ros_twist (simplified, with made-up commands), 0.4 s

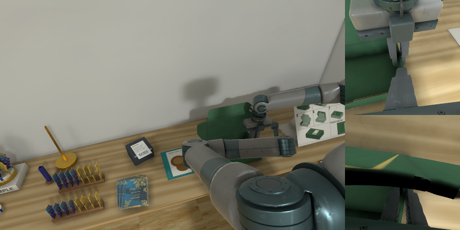R 632 -127 823, 0 0 -100, 0 -100 0, 12. L 563 -121 877, 69 -17 -70, -13 -98 12, 0. Base. Camera -53 408 1645, 79 -12 -60, -22 -97 -8

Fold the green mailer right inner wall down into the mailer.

right_twist: {linear: {x: 0.000, y: 0.002, z: 0.002}, angular: {x: 0.00, y: 0.00, z: 0.00}}
right_gripper: {position: 0.009}
left_twist: {linear: {x: -0.001, y: 0.008, z: -0.041}, angular: {x: 0.00, y: 0.00, z: 0.00}}
left_gripper: {position: 0.000}
cmd_vel: {linear: {x: 0.000, y: 0.000}, angular: {z: 0.000}}
